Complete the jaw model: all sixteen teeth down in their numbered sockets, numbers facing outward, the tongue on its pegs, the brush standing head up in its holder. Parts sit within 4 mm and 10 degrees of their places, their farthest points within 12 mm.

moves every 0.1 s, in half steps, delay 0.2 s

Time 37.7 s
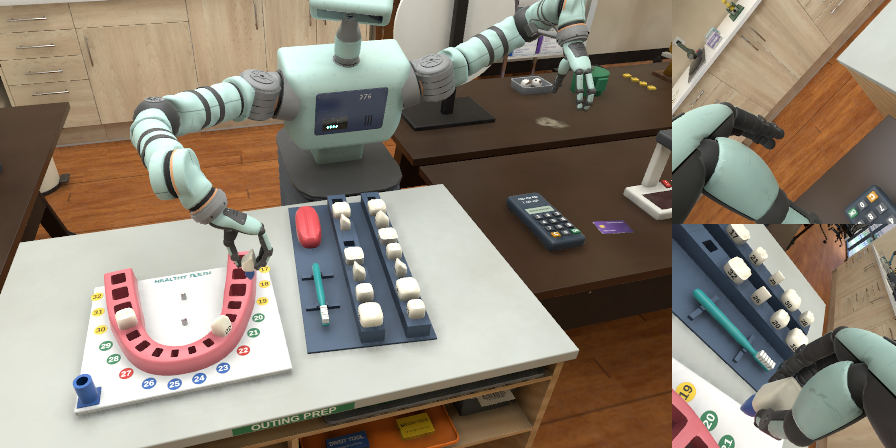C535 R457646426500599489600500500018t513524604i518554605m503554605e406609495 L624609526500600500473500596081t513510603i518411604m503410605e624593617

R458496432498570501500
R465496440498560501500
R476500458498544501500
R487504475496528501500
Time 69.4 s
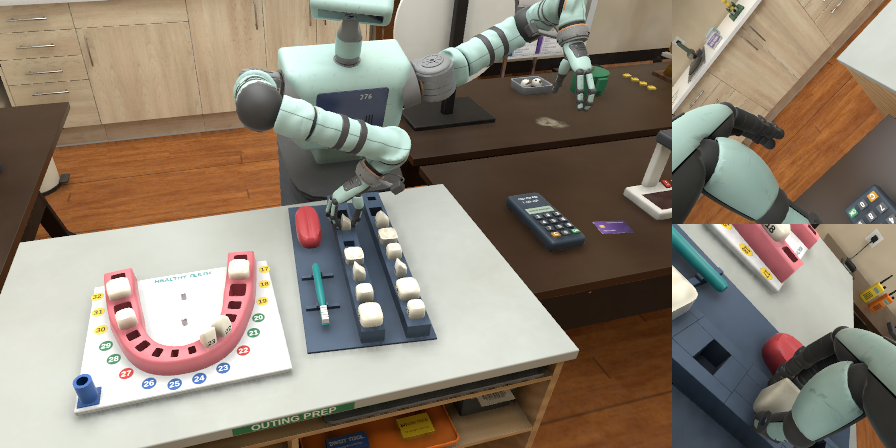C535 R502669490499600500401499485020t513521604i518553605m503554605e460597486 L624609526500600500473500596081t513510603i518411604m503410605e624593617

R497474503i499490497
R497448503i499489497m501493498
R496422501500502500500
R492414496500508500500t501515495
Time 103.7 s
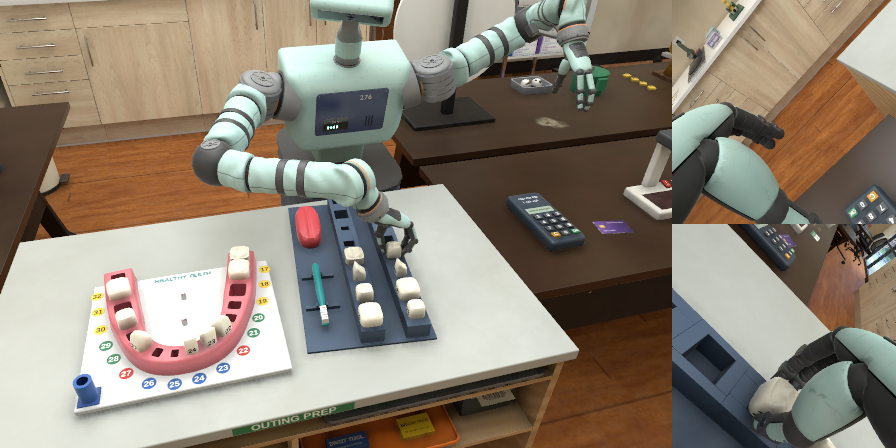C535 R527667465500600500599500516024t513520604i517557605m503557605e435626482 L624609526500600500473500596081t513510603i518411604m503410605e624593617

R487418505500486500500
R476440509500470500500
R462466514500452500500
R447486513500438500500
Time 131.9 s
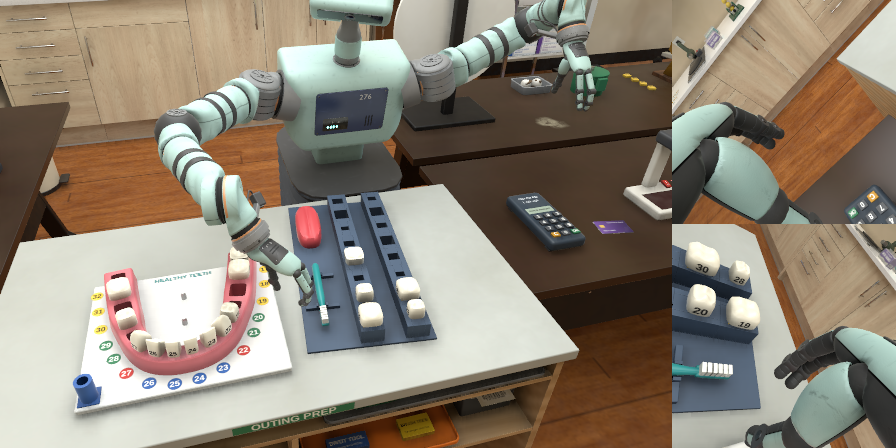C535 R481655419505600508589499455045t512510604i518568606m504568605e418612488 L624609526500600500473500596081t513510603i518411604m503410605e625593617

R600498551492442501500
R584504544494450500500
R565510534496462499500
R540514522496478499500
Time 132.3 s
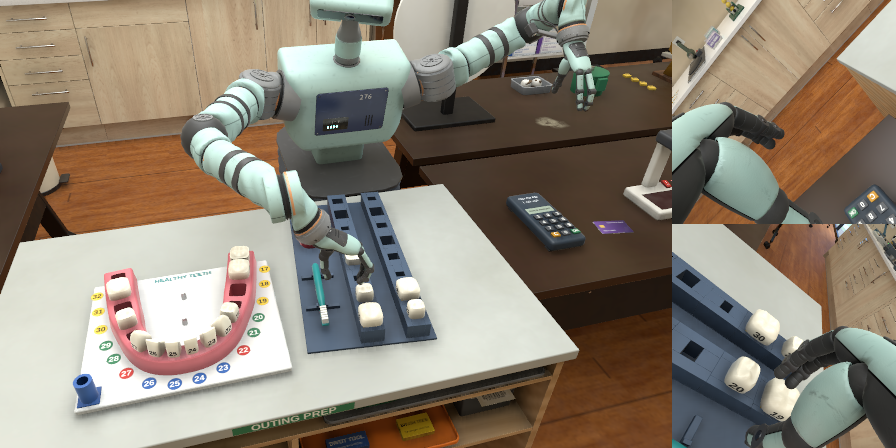C535 R503655430500600502600500500045t512510604i518568606m504568605e432613483 L624609526500600500473500596081t513510603i518411604m503410605e625593617

R517514511497490499500
R502508506499496498500
R497500503
hold
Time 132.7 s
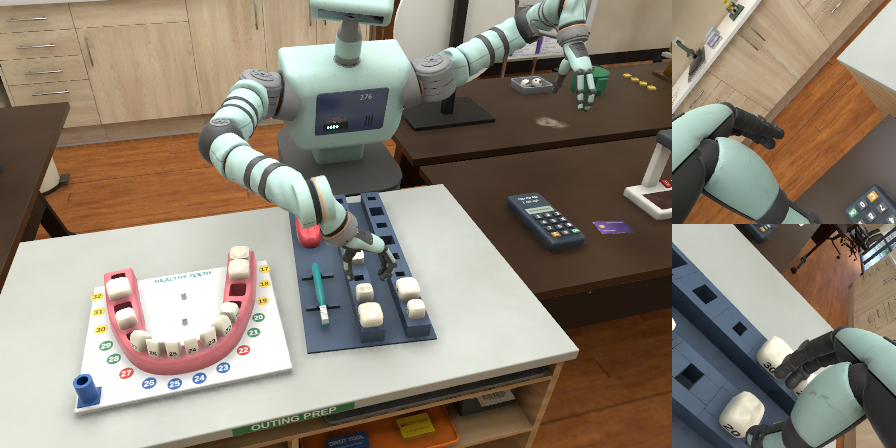C535 R511658434500600500599500515045t512510604i518568606m504568605e440615482 L624609526500600500473500596081t513510603i518411604m503410605e625593617

hold
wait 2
R494498500
hold
hold
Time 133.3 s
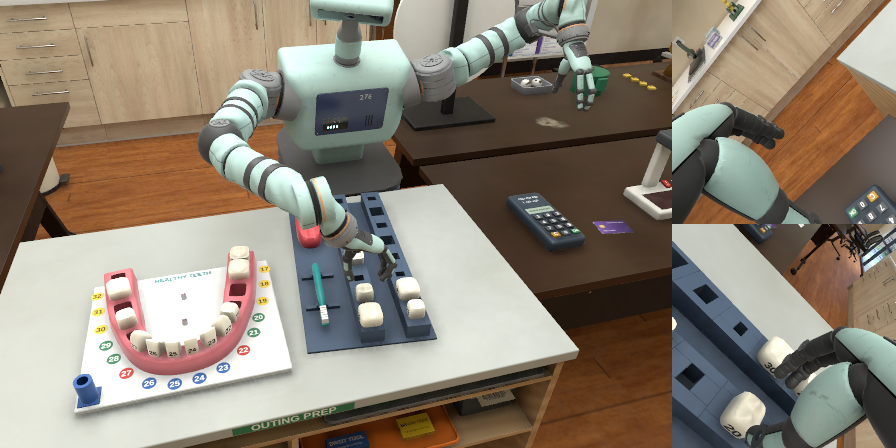C535 R511658434500600500599500515045t512510604i518568606m504568605e440615482 L624609526500600500473500596081t513510603i518411604m503410605e625593617

hold
R497510503
R498524505500498500500t500504500i500497500m500497500
R498536505t500506500i500495500m500495500
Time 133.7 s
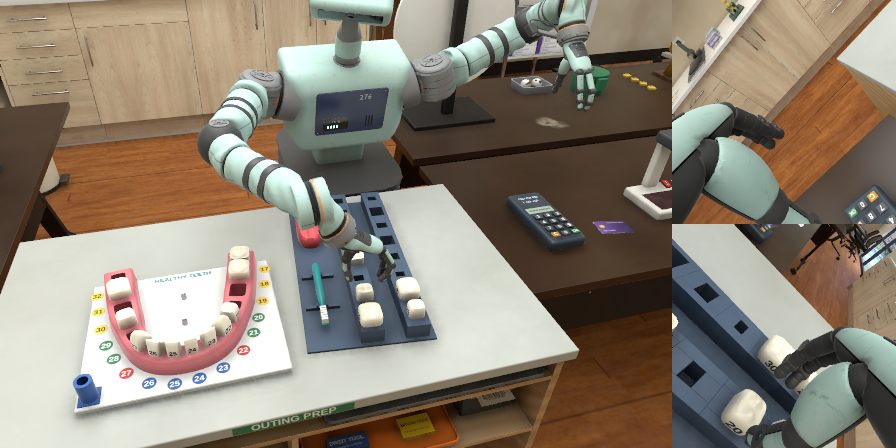C535 R511659434500600500599500515045t512510604i518568606m504568605e440615482 L624609526500600500473500596081t513510603i518411604m503410605e625593617

R499538503i500495500
R498530501t500505500i500494500m500495500
R497516503t500504500i500494500m500495500
R497506503t500504500i500494500m500495500
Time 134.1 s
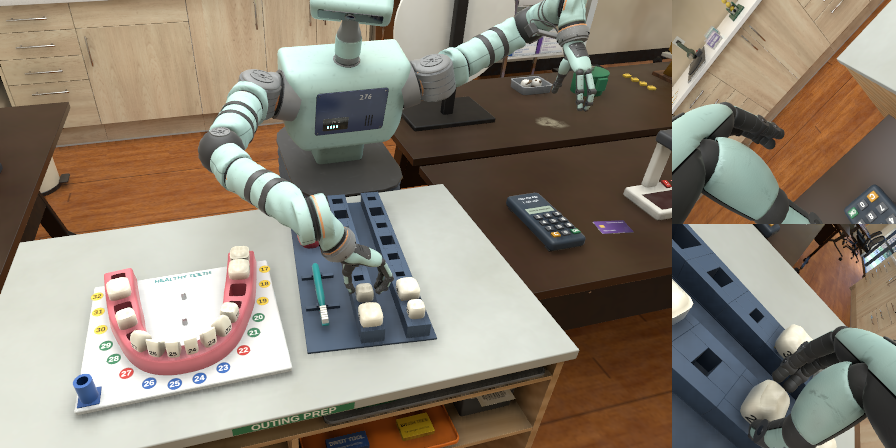C535 R511667434500600500599500516035t513515604i518563606m504564605e440619482 L624609526500600500473500596081t513510603i518411604m503410605e625593617

R499500503t500504500i500493500m500495500
R499500503t500499500i500499499m500495500
Rt501503500i500496499m500499500
Rt501513498i500491498m500498499
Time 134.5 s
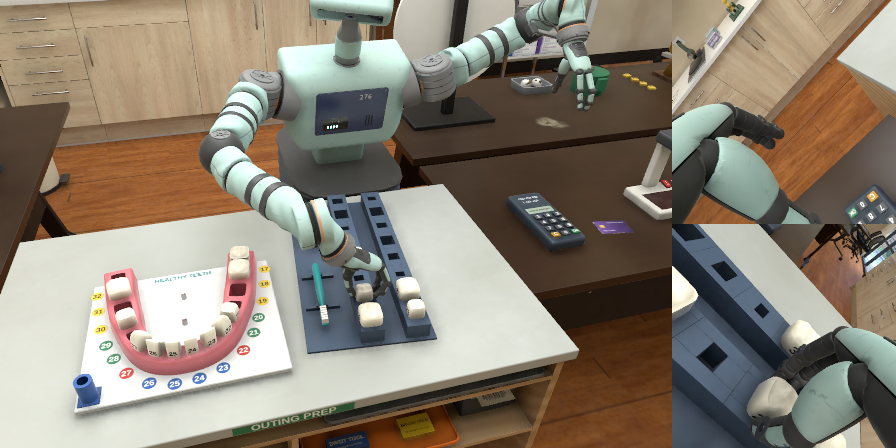C535 R511669434500600500599500516029t512517605i518558606m504559605e440621482 L624609526500600500473500596081t513510603i518411604m503410605e625593617

Rt502521494i499486496m500496498
R496496501t502523493i499485496m500494498
R497488503t502523493i499484495m500493498
R499474503
R499446503i499483495
R497422503
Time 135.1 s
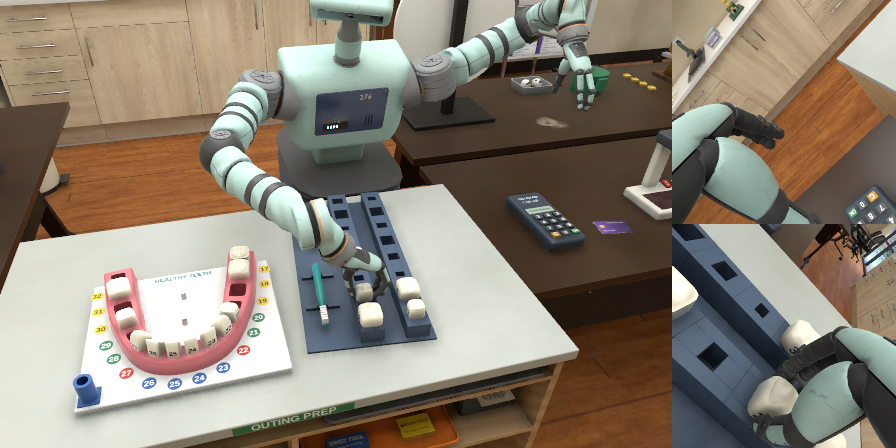C535 R511668434500600500599500516026t512519604i518557606m504558605e440620482 L624609526500600500473500596081t513510603i518411604m503410605e625593617

R493416509500492500500
R489422517500482500500
R481448530500466500500
R470474541500448500500
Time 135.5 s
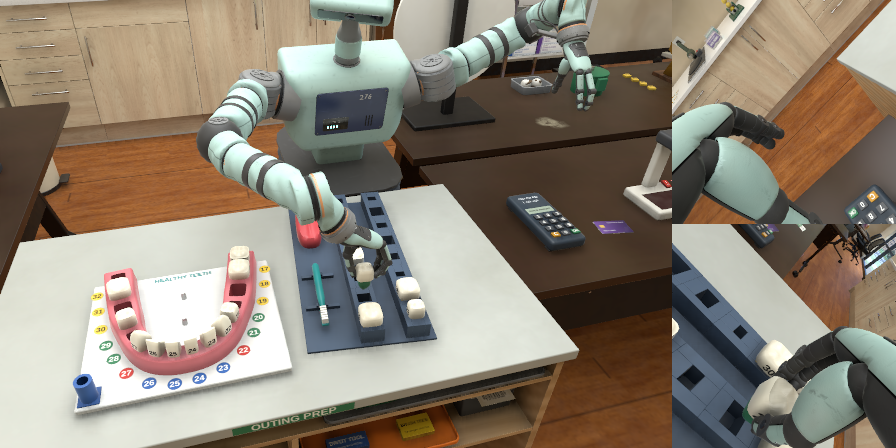C535 R510654435500600500598500518026t512519604i517557606m504558605e440613482 L624609526500600500473500596081t513510603i518411604m503410605e625593617

R458490547500434500500
R446496550501428502500
R438498546503424501500
R433498539502422499500
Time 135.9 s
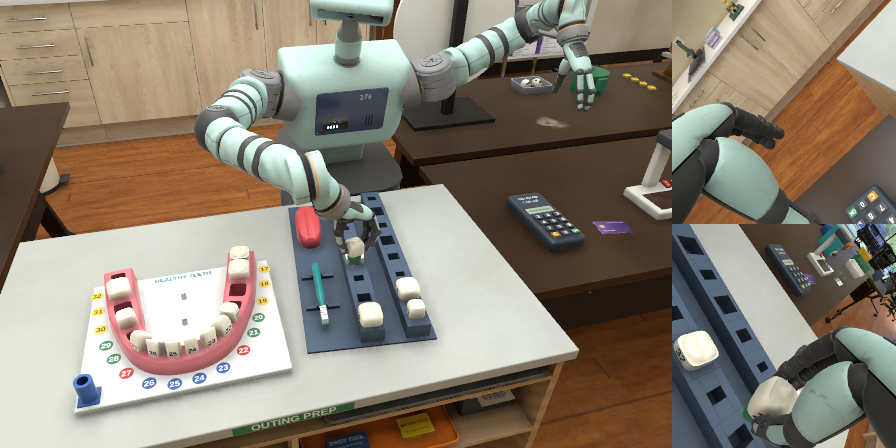C535 R504647442500600499585500553026t512519604i517557606m504558605e439608483 L624609526500600500473500596081t513510603i518411604m503410605e625593617

R428498531501424502500
R425498521501424502500
R423498511501424502500
R422498503501424502500
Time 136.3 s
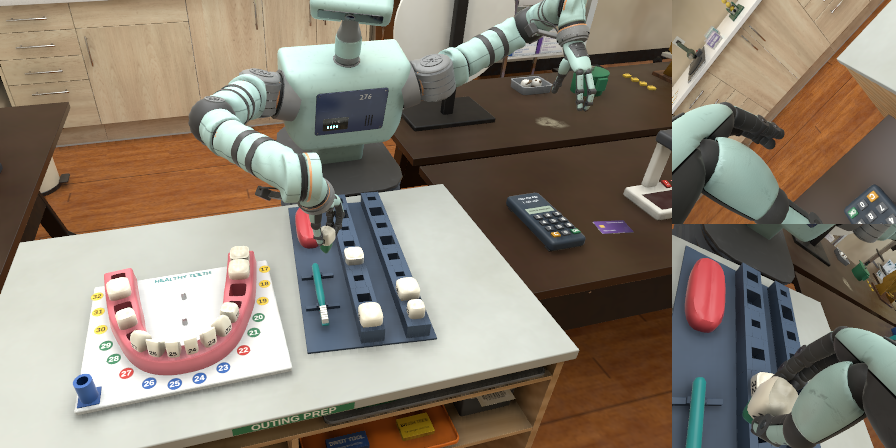C535 R490647450500600499542501591026t512519604i517557606m504558605e437603484 L624609526500600500473500596081t513510603i518411604m503410605e625593617

R423498494501422502500
R425498487501422502500
R428498477501424502500
R431498468499424503500
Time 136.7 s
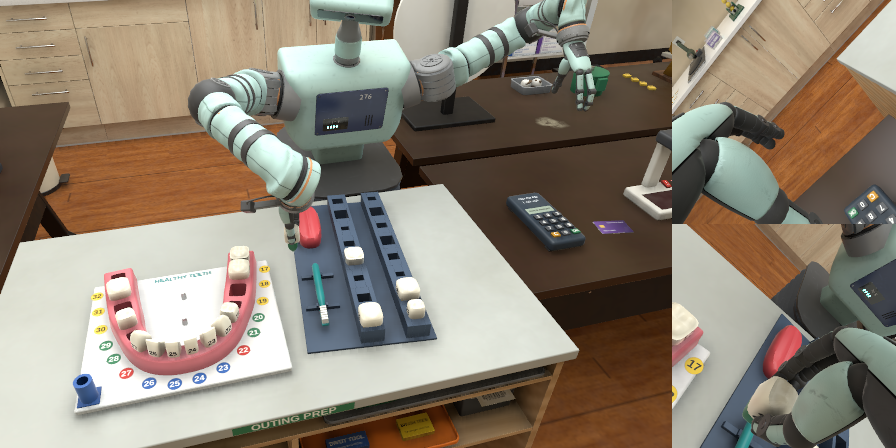C535 R474647450500600500485500599026t512519604i517557606m504558605e438595486 L624609526500600500473500596081t513510603i518411604m503410605e625593617

R438498459499422503500
R445498454499422503500
R454498449499424503500
R460498444499424503500
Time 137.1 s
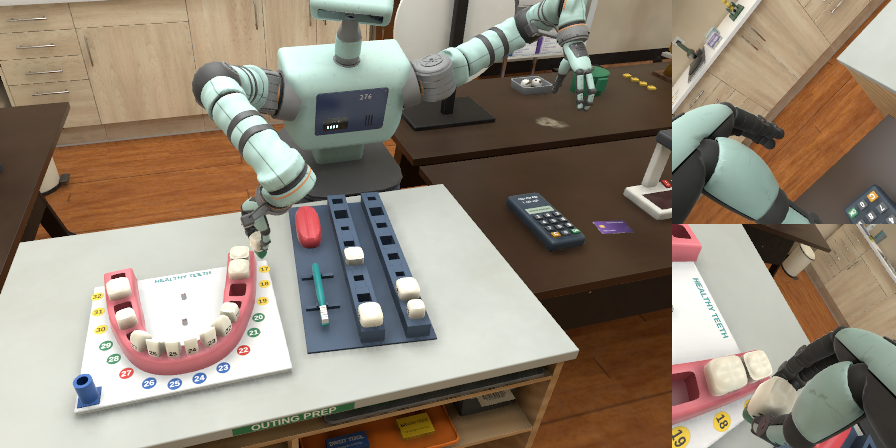C535 R459647443500600500433500575026t512519604i517557606m504558605e440588488 L624609526500600500473500596081t513510603i518411604m503410605e625593617

R469498445498428501500
R480500450498436501500
R488506462498452501500
R494512477498470501500
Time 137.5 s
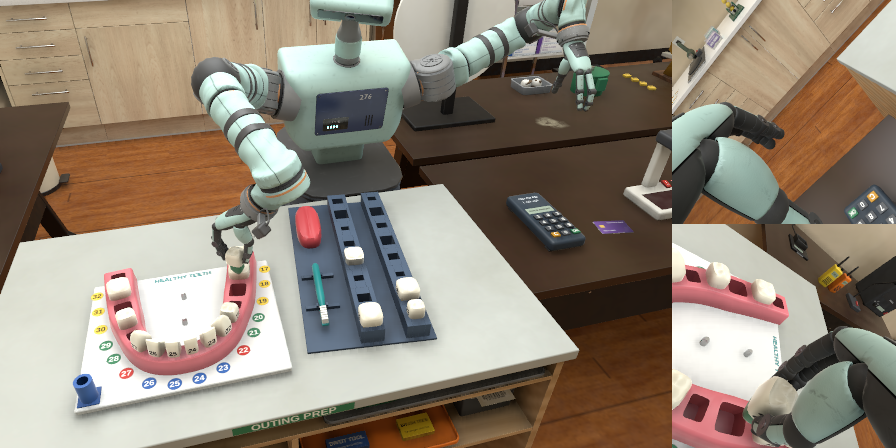C535 R451647431500600500404500528026t512519604i517557606m504558605e439587489 L624609526500600500473500596081t513510603i518411604m503410605e625593617

R497516491498484501500
R497516499
R498510501
hold
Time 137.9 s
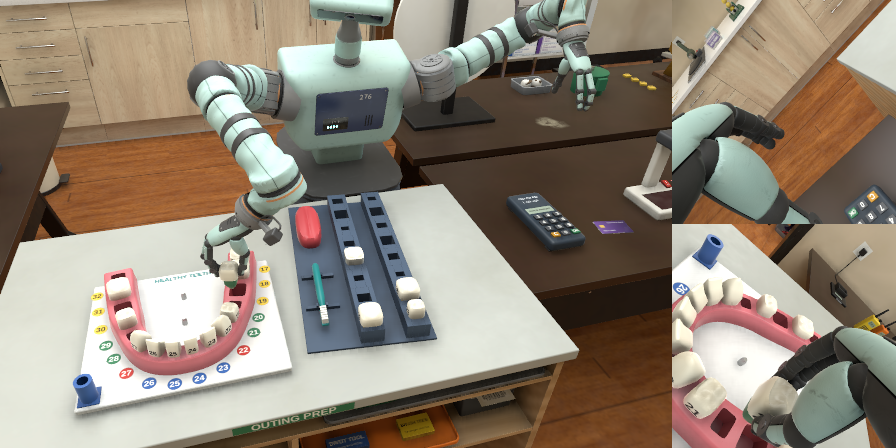C535 R450650425499600500400499503026t512519604i517557606m504558605e438588489 L624609526500600500473500596081t513510603i518411604m503410605e625593617

hold
hold
R497506503
R497518503
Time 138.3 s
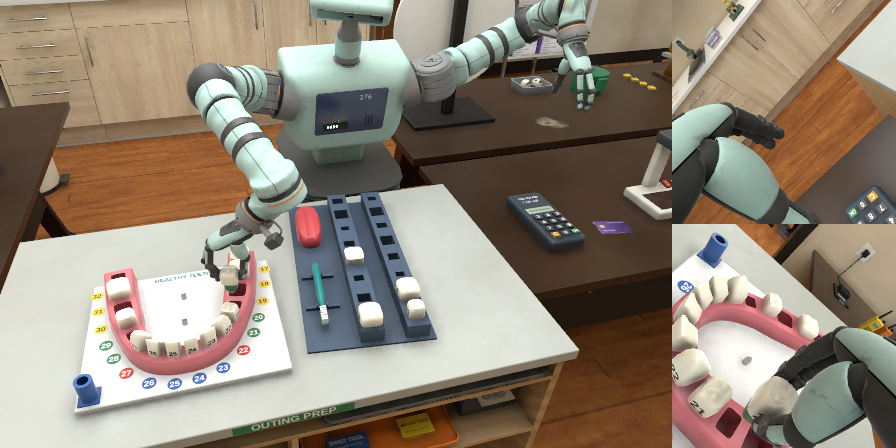C535 R450651425499600499400499502026t512519604i517557606m504558605e437589488 L624609526500600500473500596081t513510603i518411604m503410605e625593617

R499530503
R499536503503502501500
R499538503
R499538503500500500500
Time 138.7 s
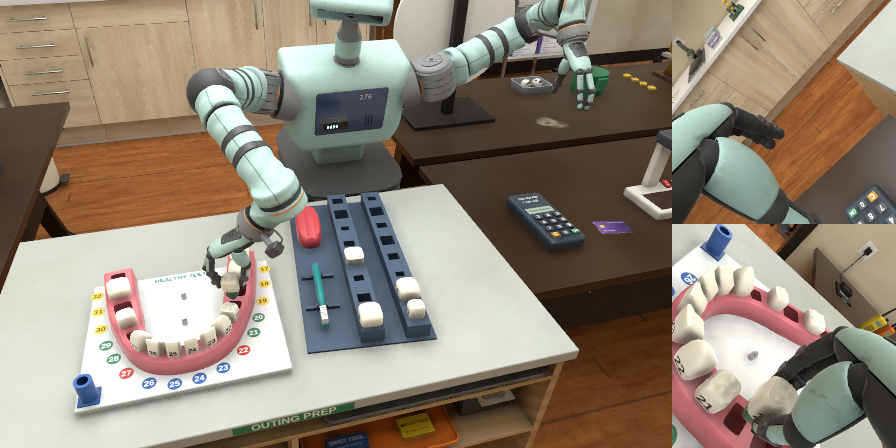C535 R450657425499600500400499502026t512519604i517557606m504558605e437591487 L624609526500600500473500596081t513510603i518411604m503410605e625593617

R497532503
R497524503
R497522503
R498516501
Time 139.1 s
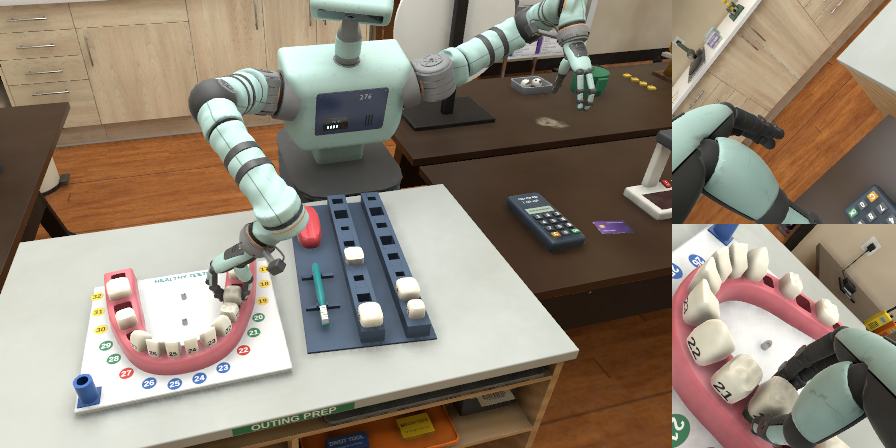C535 R450664425499600500400499503026t512519604i517557606m504558605e438596486 L624609526500600500473500596081t513510603i518411604m503410605e625593617

R498508501
R497504503
hold
Rt501522494
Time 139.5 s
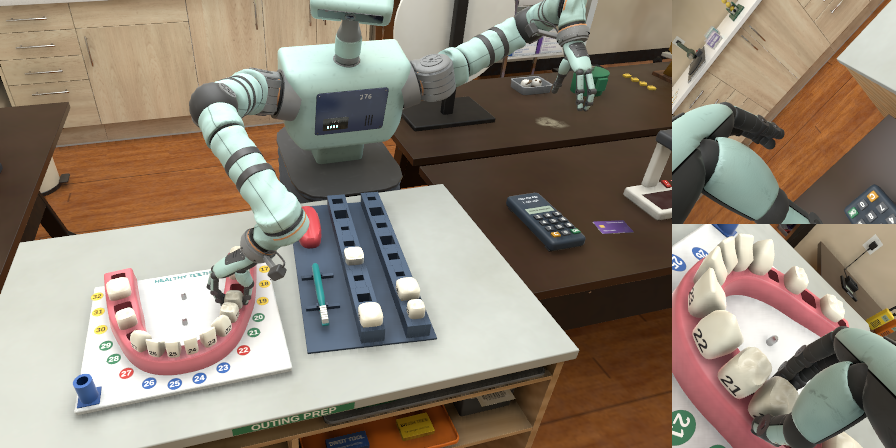C535 R450667425499600500400499503026t512519604i517557606m504558605e438598485 L624609526500600500473500596081t513510603i518411604m503410605e625593617

Rt500517495i500488496m500495498
R497502503t500506499i500496499m500498499
R497500503t500499500i500501500m500501500
R499498503t500499500i500501500m500502500
R499494503t500499500i500502500m500502500
R499484503t500498500i500502500m500503500
R497472503t500495500i500507500m500505500
R497452503t500494500i500508500m500507500
